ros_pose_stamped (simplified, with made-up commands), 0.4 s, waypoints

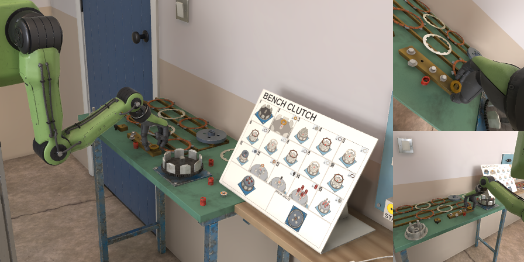R 454 -134 32, 0 0 -100, 100 7 0, 41, tips 15 19 124, 24 75 125, 6 75 125, -10 41 66. Base. Camera -517 -1612 844, 57 72 -40, 79 -61 1
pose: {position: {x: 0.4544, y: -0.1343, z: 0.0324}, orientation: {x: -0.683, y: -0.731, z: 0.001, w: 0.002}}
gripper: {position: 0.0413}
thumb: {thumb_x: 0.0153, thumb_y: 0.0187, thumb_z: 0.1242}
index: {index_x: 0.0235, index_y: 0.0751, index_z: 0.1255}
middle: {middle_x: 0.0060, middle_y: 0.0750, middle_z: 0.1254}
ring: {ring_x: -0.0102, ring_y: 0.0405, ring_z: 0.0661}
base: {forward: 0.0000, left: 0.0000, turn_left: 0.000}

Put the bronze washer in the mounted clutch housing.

pose: {position: {x: 0.4545, y: -0.1343, z: 0.0324}, orientation: {x: -0.682, y: -0.731, z: 0.000, w: 0.003}}
gripper: {position: 0.0306}
thumb: {thumb_x: 0.0153, thumb_y: 0.0245, thumb_z: 0.1238}
index: {index_x: 0.0236, index_y: 0.0681, index_z: 0.1251}
middle: {middle_x: 0.0060, middle_y: 0.0680, middle_z: 0.1250}
ring: {ring_x: -0.0102, ring_y: 0.0405, ring_z: 0.0654}
